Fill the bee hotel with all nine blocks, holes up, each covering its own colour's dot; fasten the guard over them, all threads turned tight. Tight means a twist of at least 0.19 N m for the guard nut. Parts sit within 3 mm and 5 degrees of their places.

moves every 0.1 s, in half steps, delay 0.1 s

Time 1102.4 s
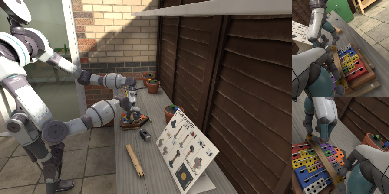C525 R479688535500600500575500566007t523538633i526576636m509555580e384641434 L472688578501600500476500597008t524463633i527424635m509445588e362632630

L498502502500504500500
L498502500502504500500
L500504500502504500500
hold
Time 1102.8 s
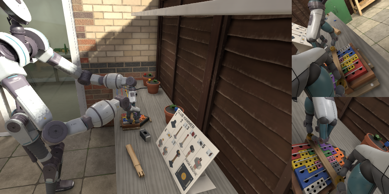C525 R479688535500600500575500566007t523538633i527576636m509556579e384641434 L472688578500600500479500598008t524463633i527425635m509445588e362632629

Lt500497499
Lm500500499
hold
R498502500500506500500
R498502502500516500500 L500502502500502500500
R496502501500526502500
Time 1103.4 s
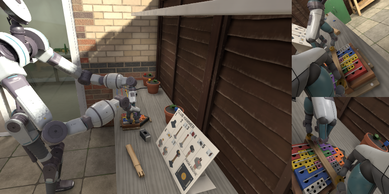C525 R479688535500600500578499562007t523538633i527576636m509556579e383642434 L472688578500600500480500598008t524463633i527424635m509445588e363632629

R496502501500530502500 L500502502500504500500
R496502501500528500500 L500502502500504500500
L500502500500504500500
L500502500500504500500
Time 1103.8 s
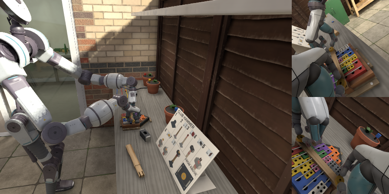C525 R479688535500600501588500548007t522539633i527576635m509556579e380645437 L472688578500600500483500598007t524463633i527424635m509445587e363631629

L500502500500504500500t500497499i501504499m500500499
L498504500500504500500t500496498
L498504502500504500500i501505498
L498504502500504502500t501495498
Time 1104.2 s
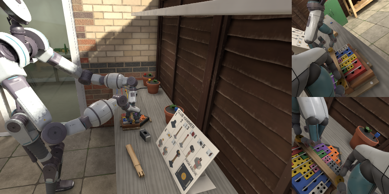C525 R479688535500600500588500548007t522539633i527576635m509556579e380645437 L472688578501600500486500599007t524463633i527424635m509445587e364631628

L500502500500504502500i501506498m500500499
L500502500500504500500t500494498
L498502500500504498500t500493497i501507497m500500499
L498502502500504500500m500500499
